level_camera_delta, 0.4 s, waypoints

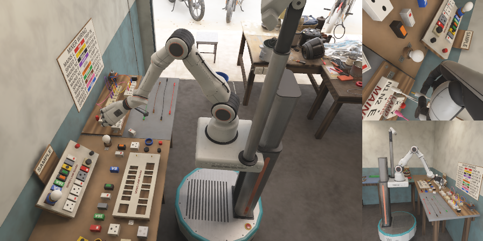R -444 1008 1045, -61 52 59, -59 20 -79, 0, tips 25 53 154, 27 79 156, 9 64 89, -14 61 80, -31 60 72. Base. Camera 1132, 0 71 71, 100 0 0

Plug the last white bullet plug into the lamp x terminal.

R435527561501515501500t502514493i502486493m500500500r499500500l501500500 B500500500
